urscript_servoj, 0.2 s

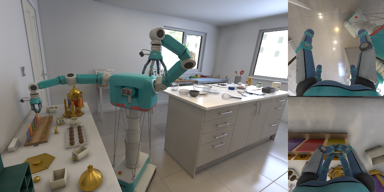R joints 71 73 -88 34 -68 79 -32, 480 -676 86, -1 0 -100, -99 -10 1, 2, tips 0 -7 123, 7 0 124, 0 8 124, -9 0 123. L joints 138 77 -95 88 -50 114 -47, 378 318 483, 0 0 -100, 0 -100 0, 126, tips 0 73 123, 73 0 123, 0 -73 123, -73 0 123. Torso joints 416. Base. Camera 1187 588 577, -89 -37 -27, -39 92 4
servoj([1.2311, 1.2658, -1.5320, 0.5971, -1.1796, 1.3766, -0.5567]) # right
rq_move(250) # right
set_thumb([0.000, -0.007, 0.123]) # right
set_index([0.007, 0.000, 0.124]) # right
set_middle([0.000, 0.008, 0.124]) # right
set_ring([-0.009, 0.000, 0.123]) # right
servoj([2.4051, 1.3422, -1.6649, 1.5351, -0.8770, 1.9811, -0.8235]) # left
rq_move(0) # left
set_thumb([0.000, 0.073, 0.123]) # left
set_index([0.073, 0.000, 0.123]) # left
set_middle([0.000, -0.073, 0.123]) # left
set_ring([-0.073, 0.000, 0.123]) # left
set_torso([0.416])
set_base([0.000, 0.000, 0.0000])

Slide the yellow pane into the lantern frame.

servoj([1.2686, 1.3167, -1.5354, 0.6657, -1.1943, 1.4020, -0.5044]) # right
rq_move(255) # right
set_thumb([0.000, 0.009, 0.113]) # right
set_index([-0.017, 0.000, 0.107]) # right
set_middle([0.000, -0.016, 0.108]) # right
set_ring([0.011, 0.000, 0.109]) # right
servoj([2.4056, 1.3432, -1.6648, 1.5363, -0.8767, 1.9812, -0.8231]) # left
